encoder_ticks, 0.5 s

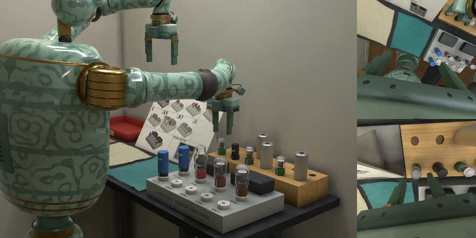R joints 93 7 -84 48 118 -109 65, 621 -86 161, 1 0 -100, 18 -98 0, 48. L joints 135 15 -99 85 164 -116 116, 443 34 414, 1 0 -100, 14 -99 0, 110. Torso joints 318. Base. Camera -570 -1339 624, 60 76 -24, 78 -62 0
3102,2127,1088,2589,3389,803,2789,48,3588,2216,922,3016,3916,731,3364,110,318,0,0,2048

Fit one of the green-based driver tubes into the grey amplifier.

3078,2116,1087,2565,3358,834,2762,48,3588,2216,922,3016,3916,731,3364,110,318,0,0,2048
